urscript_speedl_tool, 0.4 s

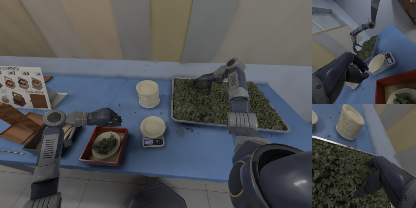R 310 486 585, 4 100 5, -79 1 61, 94, tips 15 -8 124, 21 100 126, 4 102 125, -12 102 122, -28 99 105. L -197 482 308, 45 86 25, -85 50 -17, 4, tips 15 -37 125, 23 -56 126, 6 -56 125, -10 -40 66, -22 -39 60. Base. Head -12 47. Camera 1383, 0 73 68, 100 0 0

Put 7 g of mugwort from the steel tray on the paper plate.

speedl(in_tool([0.005, 0.000, 0.155, 0.00, 0.00, 0.00]), a=5) # right
rq_move(5) # right
set_thumb([0.000, 0.000, 0.000]) # right
set_index([0.000, 0.000, 0.000]) # right
set_middle([0.000, 0.000, 0.000]) # right
set_ring([0.000, 0.000, 0.000]) # right
set_little([0.000, 0.000, 0.000]) # right
speedl(in_tool([0.000, 0.000, 0.000, 0.00, 0.00, 0.00]), a=5) # left
rq_move(245) # left
set_thumb([0.000, 0.000, 0.000]) # left
set_index([0.000, 0.000, 0.000]) # left
set_middle([0.000, 0.000, 0.000]) # left
set_ring([0.000, 0.000, 0.000]) # left
set_little([0.000, 0.000, 0.000]) # left
set_base([0.000, 0.000, 0.000])
set_head([0.00, 0.00])
